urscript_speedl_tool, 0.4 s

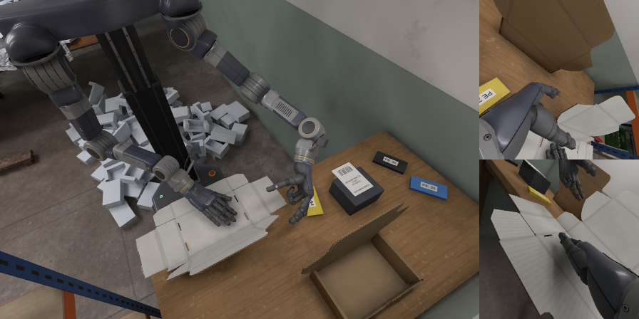R -156 832 407, 23 96 -15, 81 -27 -53, 24, tips 56 104 74, 26 139 103, 5 147 108, -18 142 100, -40 121 88. L 69 652 330, -82 21 -54, -55 -56 62, 96, tips 15 9 124, 24 -103 125, 6 -103 125, -10 -40 66, -21 -40 59. Base. Camera 1643, -6 79 61, 100 8 0

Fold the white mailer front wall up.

speedl(in_tool([0.012, -0.120, -0.081, -0.07, 0.04, -0.10]), a=5) # right
rq_move(188) # right
set_thumb([0.000, 0.000, 0.000]) # right
set_index([-0.001, 0.004, -0.003]) # right
set_middle([0.001, 0.024, -0.020]) # right
set_ring([0.000, 0.007, -0.007]) # right
set_little([0.000, 0.000, 0.000]) # right
speedl(in_tool([-0.052, 0.068, -0.024, 0.16, -0.85, 0.73]), a=5) # left
rq_move(0) # left
set_thumb([0.000, 0.000, 0.000]) # left
set_index([0.000, 0.000, 0.000]) # left
set_middle([0.000, 0.000, 0.000]) # left
set_ring([0.000, 0.000, 0.000]) # left
set_little([0.000, 0.000, 0.000]) # left
set_base([0.000, 0.000, 0.000])
